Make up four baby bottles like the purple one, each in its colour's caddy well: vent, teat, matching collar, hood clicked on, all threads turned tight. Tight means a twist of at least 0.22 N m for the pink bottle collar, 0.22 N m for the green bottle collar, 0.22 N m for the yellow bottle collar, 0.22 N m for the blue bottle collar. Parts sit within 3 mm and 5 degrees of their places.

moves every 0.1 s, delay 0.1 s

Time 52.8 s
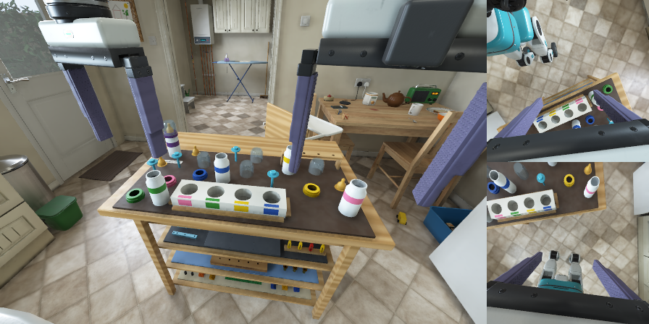C534 R533538294500600500590500456128e582485238 L451541322500600500410500544128e393491277 E526533

hold
B500500504
B500500516
B500500531
L498500500 B500500546
R498500500 B500500557
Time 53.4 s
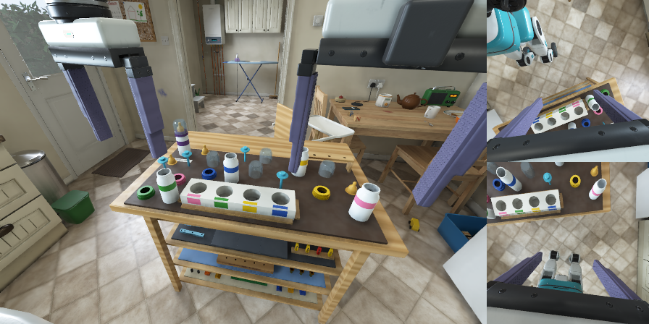C534 R533539294500600500590500456128e582485237 L451541322500600500410500544128e394491279 E526533

B500500565
B500500570
B500500571
B500500567
B500500561
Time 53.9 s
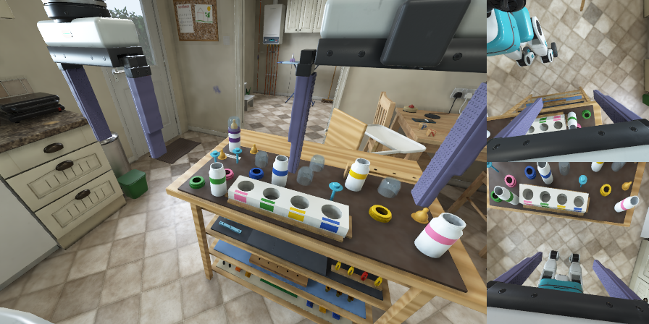C534 R533539294500600500590500456128e582485238 L451541322500600500410500544128e393491277 E526533

B500500551
B500500539
R501500500 B500500524
L501500500 B501500509
R502500500 L502500500 B508500501
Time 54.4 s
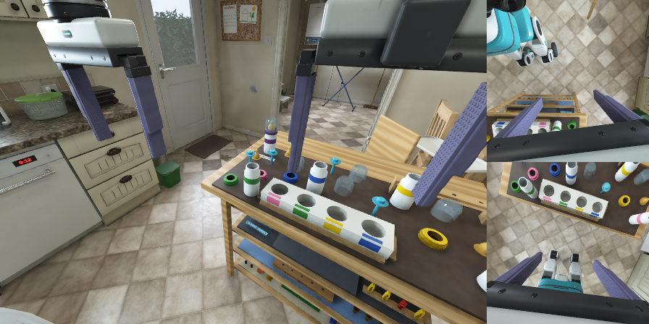C534 R533538294500600500590500456128e582485238 L451541322500600500410500544128e393491277 E526533

B520500499
B534500500
B545500501
B554500501
B560500501
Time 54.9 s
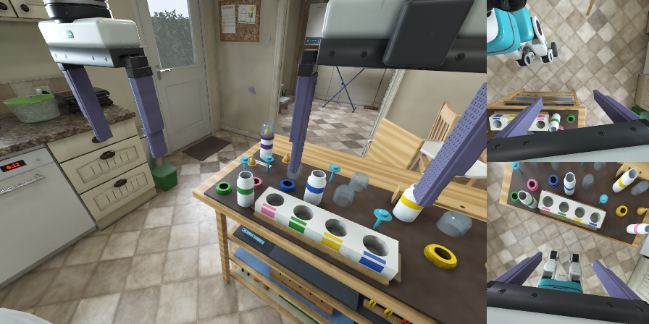C534 R533538294500600500590500456128e581485235 L451541322500600500410500544128e392491275 E526533

B562500501
B561500501
B558500501
B551500501
B542500500
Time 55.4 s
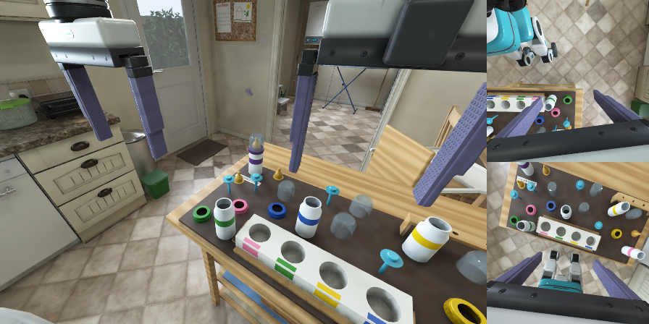C534 R533539294500600500590500456128e581485235 L451541322500600500410500544128e392490274 E526533

B531500500
B518500500
hold
hold
hold
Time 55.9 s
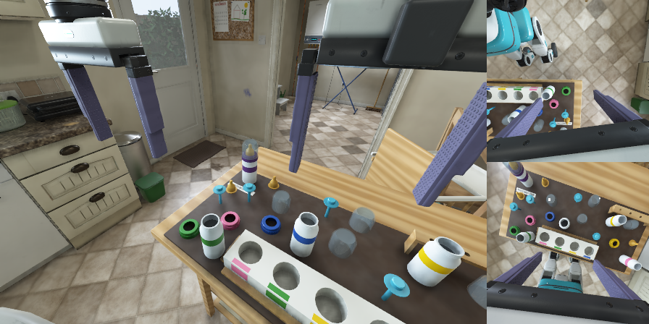C534 R533539294500600500590500456128e582485238 L451541322500600500410500544128e393490277 E526533

hold
hold
hold
hold
E494503
E474513
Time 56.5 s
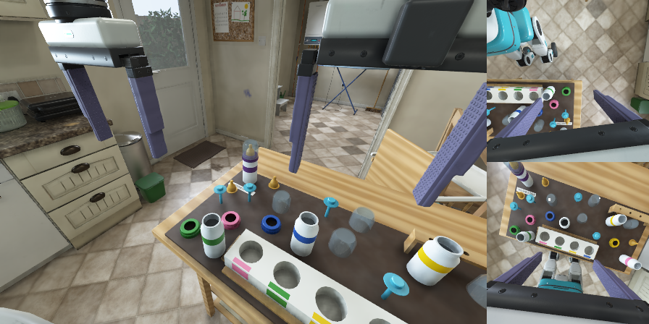C534 R533538294500600500590500456128e582485238 L451541322500600500410500544128e393491277 E526533

E444527
E418540
E411544
E426536
hold
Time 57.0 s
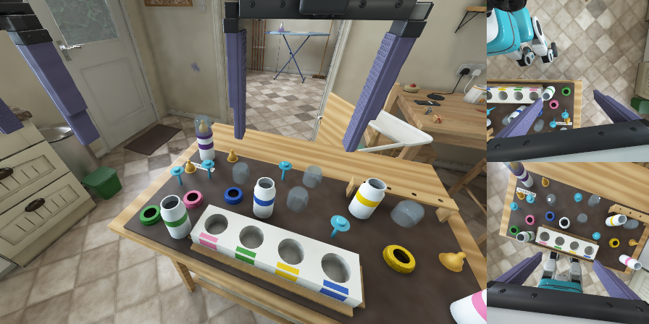C543 R509535302500600500599500488128e573481266 L422537302500600500401500512128e382487240 E506543

hold
hold
hold
hold
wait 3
L498500500500499500500
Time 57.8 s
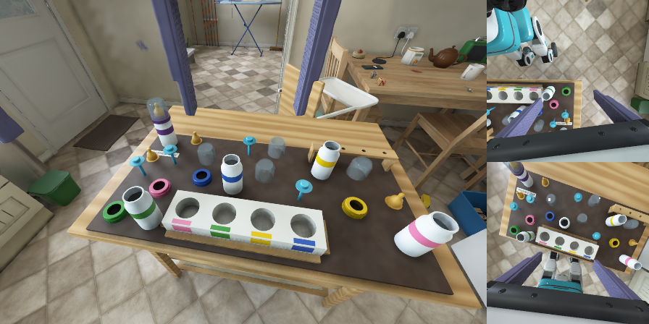C546 R501533304500600500600500499128e569480274 L414536293500600500400500501128e382486228 E500546

L495499501501498499500
L491499501502496498500
L487499501503495498500
L483499502504494497500e491511488
L480500502505492496500e489514486
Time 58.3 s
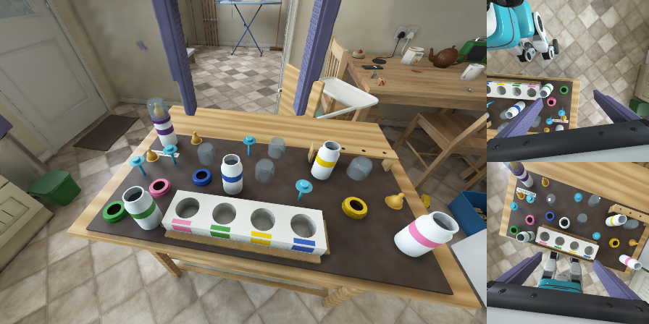C546 R501533304500600500600500499128e569480274 L409535294504600504400504493128e378489225 E500546

L477501502505490495500e487517486
L475503502505490494500e486521487
L473506503505490494500e486525488
L473509503505489493500e486528489
L474512505504489492500e485531492
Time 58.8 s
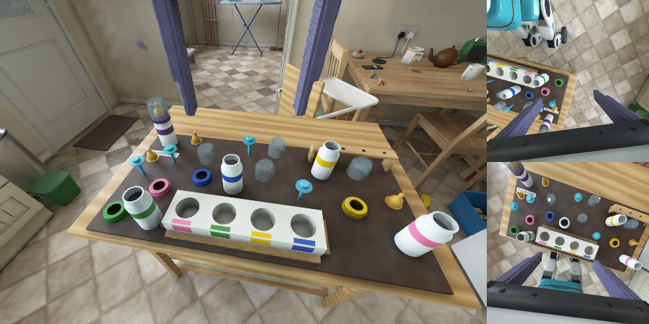C546 R501533304500600500600500499128e569480274 L396537295513598515404516477128e372499219 E500546

L477515507504490491500e486533496
L480519510504490491500e487535499
L484521513503491491500e488537504
L489523516502493491500e490537511
L495525521501495492500e492537517
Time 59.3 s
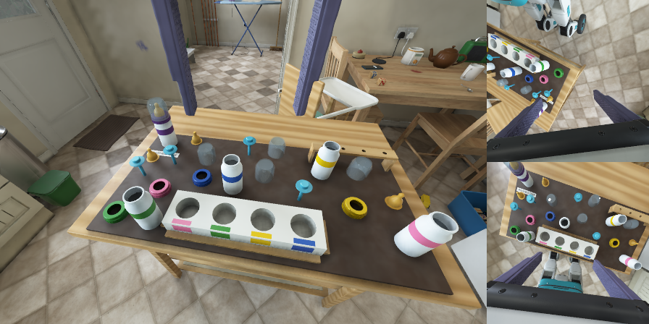C546 R501534304500600500600500499128e569480274 L386547301527593525414535462128e364518217 E500546

L502525525501496493500e494534523
L509523529501498494500e497532528
Re500501501 L516520531500500495500e500528534
L523518533499502496500e503523538
L529513535499505498500e506515542
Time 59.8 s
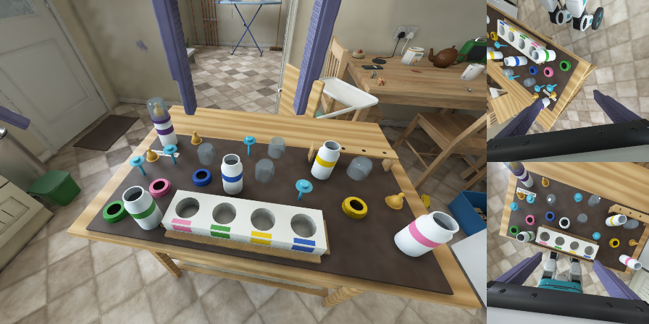C546 R501533304500600500600500499128e569480275 L390559316538589527421546460128e362537231 E500546

L534512533498508499500e510509544
L538508530498510501500e513503544
L540507526497512503500e515495542
L540504522497513504500e517490540
Re501501500 L537501518497513505500e520485538
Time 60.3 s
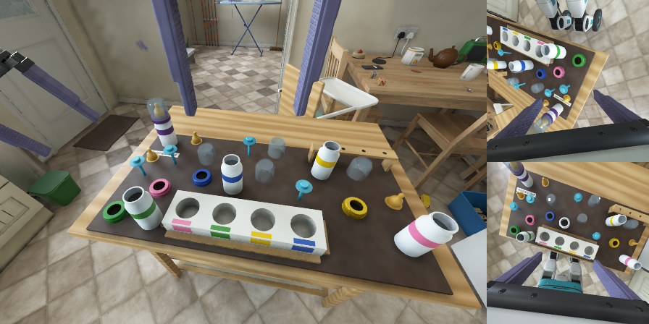C546 R501534304500600500600500499128e569480275 L410564332540590515414543472128e369540255 E500546

L533499515497512507500e521481534
L528496513497511509500e522478530
L524494511498510510500e522475526
L519491509499509511500e522473522
L514489507499507511500e521473518
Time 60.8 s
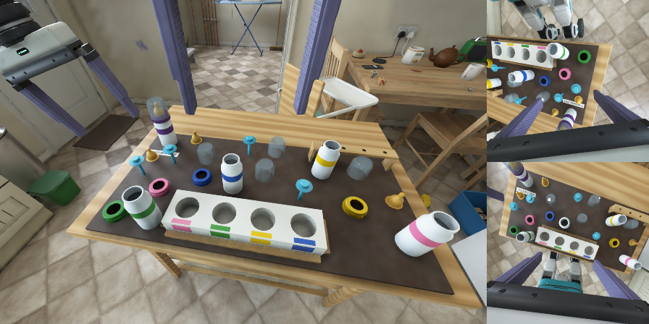C546 R501533304500600500600500499128e569481275 L426562339527596502404527490128e381529273 E500546

L510489506499506511500e520476514
L507489507500505510500e518477510
L505489506501503509500e516480508
L503489504501502508500e514482506
L501490503501502507500e512483504
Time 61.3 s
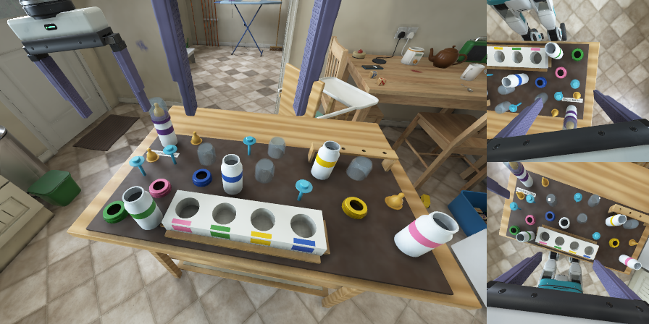C546 R501534304500600500600500499128e569480275 L431556343506600499400506499128e393515281 E500546

L500492503501501506500e509488502
L500495502501501504500e506492501
L500497501
hold
L500500500500500500500
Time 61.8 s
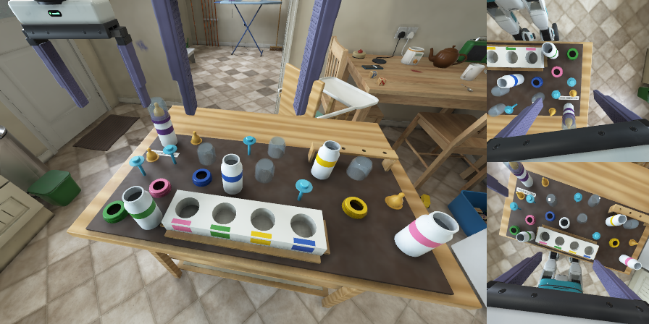C546 R501533304500600500600500499128e569480275 L431553344500600500400500501128e396510282 E500546

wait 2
R498511506
R496523514500500500490
R493537523e493513514
R491546528500500500479e490517517
R491550531e489522520
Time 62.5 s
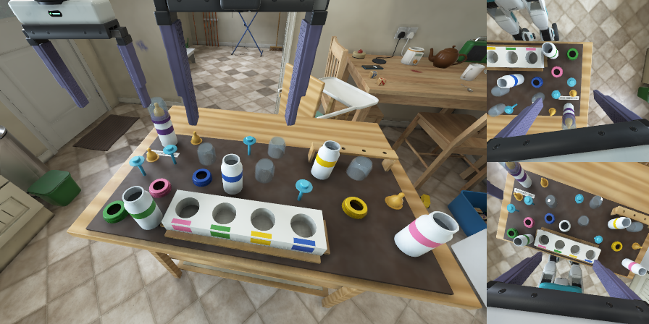C546 R499545311500600500600500499126e566486281 L431553344500600500400500501128e396510282 E500546

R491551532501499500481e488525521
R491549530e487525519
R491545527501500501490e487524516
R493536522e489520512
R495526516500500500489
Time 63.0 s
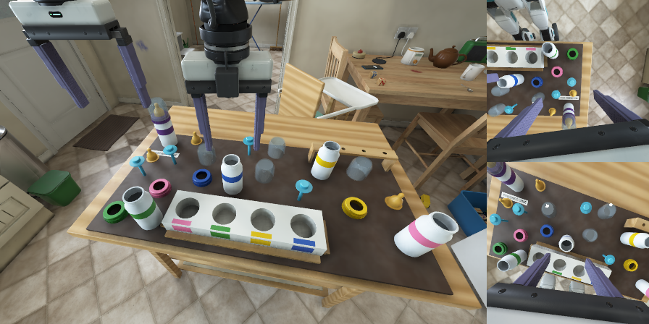C546 R494569325500600500600500500087e560497289 L431553344500600500400500501128e395511282 E500546

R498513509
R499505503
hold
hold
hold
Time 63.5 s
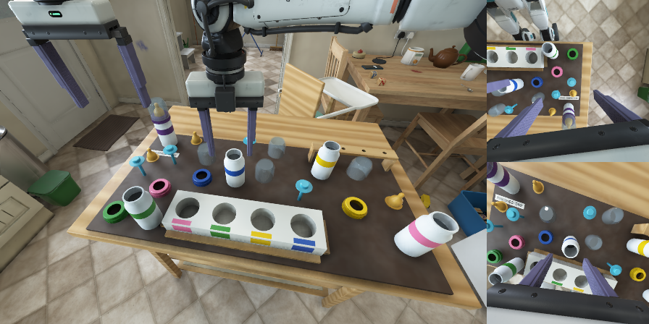C546 R493577330500600499600500500076e557502292 L431553344500600500400500501128e395511282 E500546

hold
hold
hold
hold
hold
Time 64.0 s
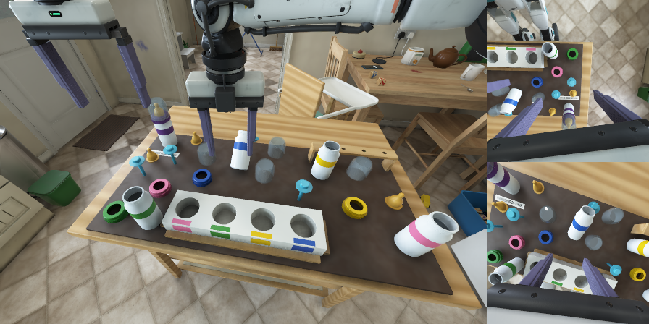C546 R493577330500600500600500500076e557502291 L431553344500600500400500501128e396511282 E500546

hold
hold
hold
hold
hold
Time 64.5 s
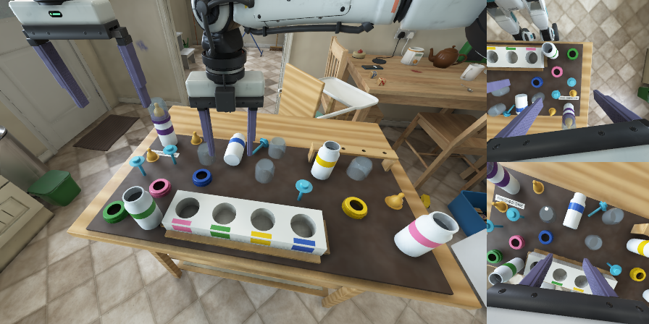C546 R493576330500600500600500500076e557502291 L431553344500600500400500501128e396511282 E500546

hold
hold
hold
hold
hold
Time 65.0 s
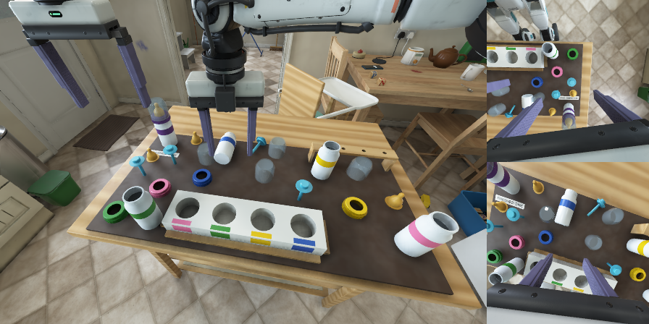C546 R493576330500600500600500500076e557502291 L431553344500600500400500501128e396511282 E500546

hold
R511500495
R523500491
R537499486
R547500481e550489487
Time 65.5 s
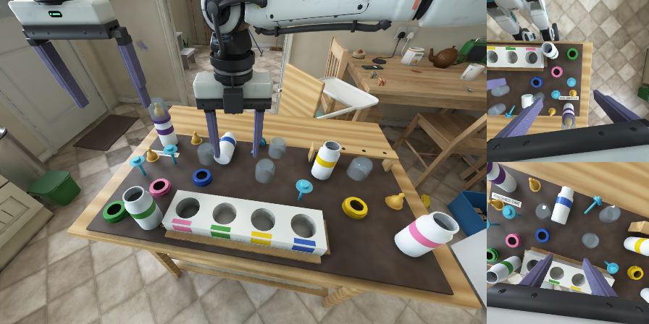C546 R500577327500600500600500500076e568500290 L431553344500600500400500501128e396511282 E500546

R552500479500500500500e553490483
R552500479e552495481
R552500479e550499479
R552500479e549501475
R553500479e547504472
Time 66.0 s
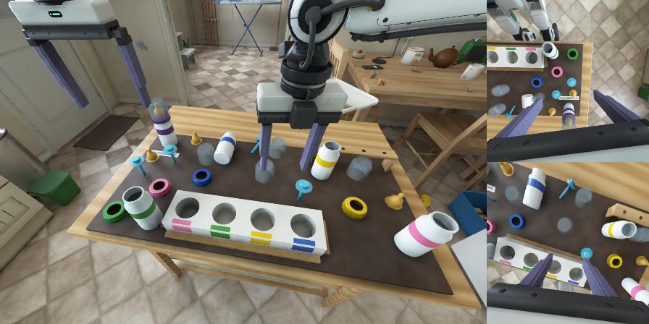C546 R525577317500600501600500500076e591497281 L431553344500600500400500501128e395511282 E500546

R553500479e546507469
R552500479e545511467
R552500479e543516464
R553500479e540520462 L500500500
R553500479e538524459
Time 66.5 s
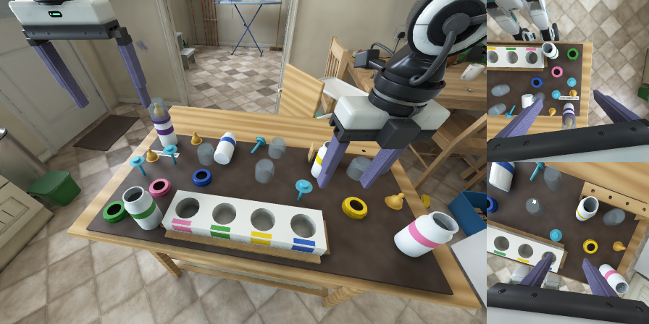C546 R553576305499600501600501500076e616502263 L431553344500600500400500501128e396511282 E500546

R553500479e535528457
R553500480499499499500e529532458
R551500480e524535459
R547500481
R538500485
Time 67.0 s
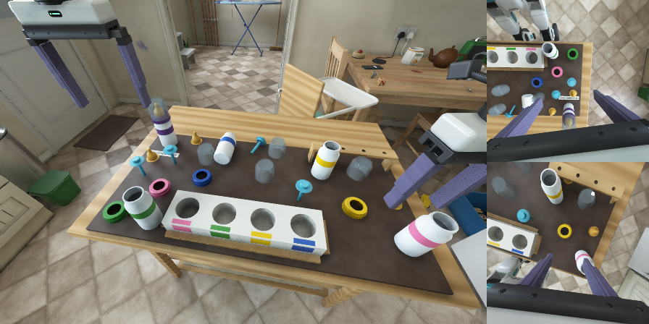C546 R583577293499600501600501501076e635523236 L431553344500600500400500501128e395511282 E500546

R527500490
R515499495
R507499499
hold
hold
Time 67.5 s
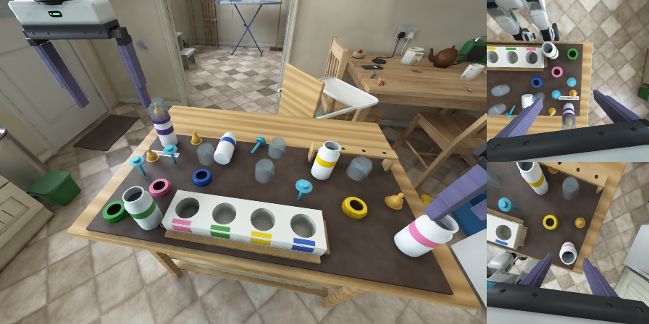C546 R593576289499600500600501501076e637529231 L431553344500600500400500501128e396511282 E500546

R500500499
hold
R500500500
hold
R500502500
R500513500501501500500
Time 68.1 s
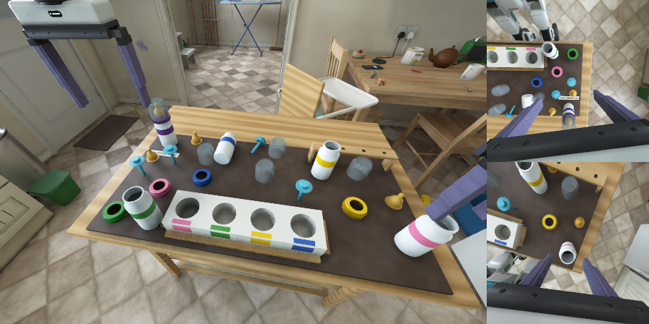C546 R593576289500600500600500501076e637529231 L431553344500600500400500501128e396511282 E500546

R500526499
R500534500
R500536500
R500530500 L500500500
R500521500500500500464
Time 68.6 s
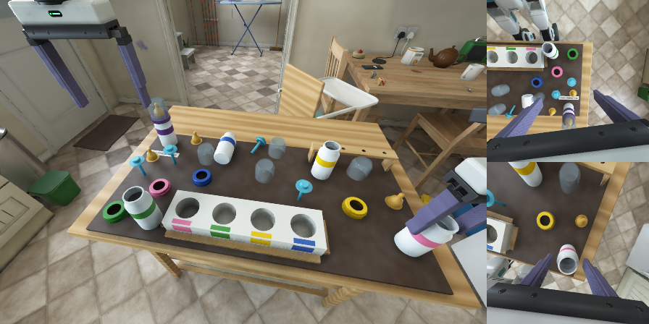C546 R593592289500600500600500500076e637534229 L431553344500600500400500501128e396511282 E500546

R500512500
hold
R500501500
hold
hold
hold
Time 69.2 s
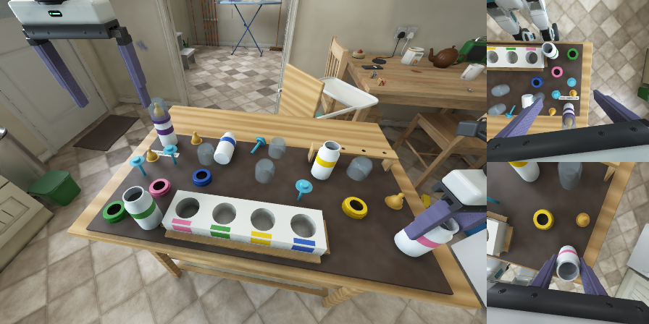C546 R593596289500600500600500500052e637535228 L431553344500600500400500501128e396511282 E500546

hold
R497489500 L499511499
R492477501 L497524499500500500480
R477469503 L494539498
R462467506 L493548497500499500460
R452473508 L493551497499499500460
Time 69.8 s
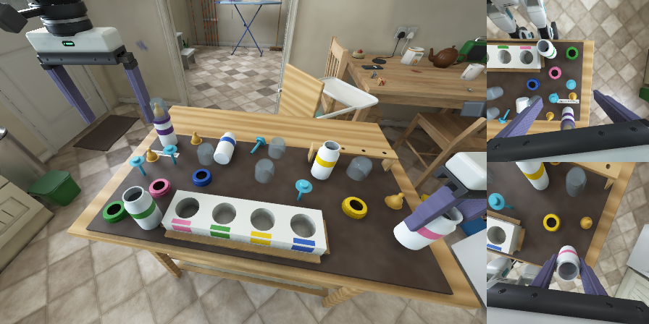C546 R584584290501600501600499500052e635526237 L429568343500600500400500500116e390518280 E500546

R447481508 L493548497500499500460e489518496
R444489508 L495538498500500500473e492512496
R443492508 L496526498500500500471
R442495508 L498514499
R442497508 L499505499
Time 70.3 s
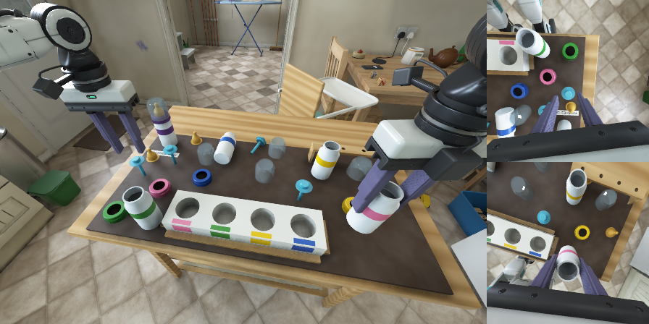C546 R557578294501600500600499500052e624509256 L426586342500600499400500500046e387524279 E500546

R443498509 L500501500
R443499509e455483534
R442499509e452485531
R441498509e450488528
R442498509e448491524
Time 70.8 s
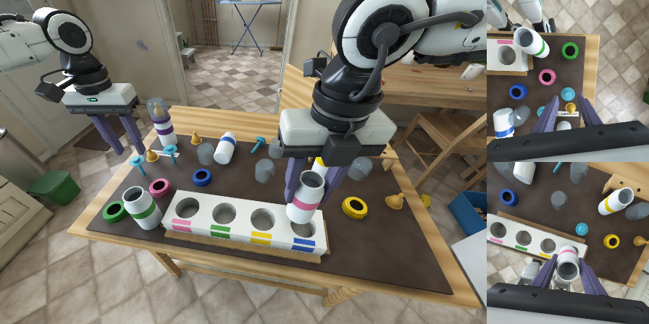C546 R526577299501600500600499500052e600498276 L426587342500600500400500500046e386525279 E500546

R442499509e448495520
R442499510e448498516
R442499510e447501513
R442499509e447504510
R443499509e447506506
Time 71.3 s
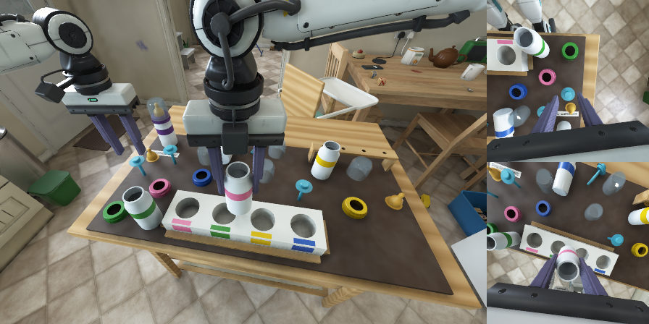C546 R492576304501600500600499500052e564496288 L426587342500600500400500500046e386525279 E500546

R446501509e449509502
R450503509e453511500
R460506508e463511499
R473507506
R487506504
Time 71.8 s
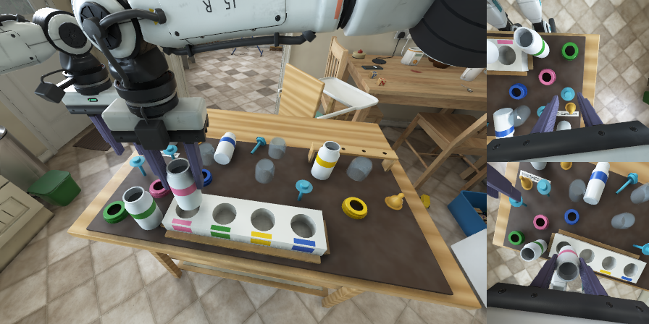C546 R469578307501600500600499500052e543501289 L426587342500600500400500500046e386525279 E500546

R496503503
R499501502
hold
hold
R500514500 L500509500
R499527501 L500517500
